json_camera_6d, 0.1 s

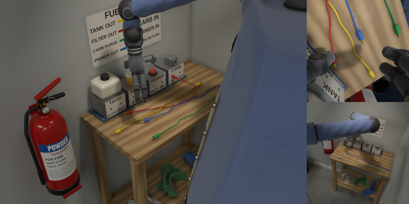R -59 -35 1427, 8 91 40, 15 39 -91, 78, tips 0 -51 177, 15 50 178, -15 50 178. Base. Camera 919, -4 -82 -57
{"arm": {"position": [-0.059, -0.035, 1.427], "rotation": [0.985, -0.137, 0.106, 0.152, 0.385, -0.910], "gripper": 0.078, "thumb": [0.000, -0.051, 0.177], "index": [0.015, 0.050, 0.178], "middle": [-0.015, 0.050, 0.178]}, "base": [0.000, 0.000, 0.000]}

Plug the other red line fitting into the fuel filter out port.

{"arm": {"position": [-0.059, -0.030, 1.430], "rotation": [0.985, -0.137, 0.106, 0.152, 0.386, -0.910], "gripper": 0.078, "thumb": [0.000, -0.050, 0.177], "index": [0.015, 0.050, 0.178], "middle": [-0.015, 0.049, 0.178]}, "base": [0.000, 0.000, 0.000]}
